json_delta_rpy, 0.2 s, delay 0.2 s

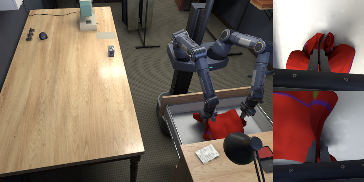R 593 -87 783, -1 12 -99, 7 -99 -12, 6. L 574 202 784, 0 1 -100, 100 7 0, 3. Base. Camera 1423 -730 1980, -70 11 -71, 12 99 4

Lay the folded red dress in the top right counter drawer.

{"right": {"position": {"x": -5.0, "y": -1.9, "z": -18.5}, "grip": 0.05}, "left": {"position": {"x": -6.0, "y": 0.7, "z": -21.0}, "grip": 0.02}}
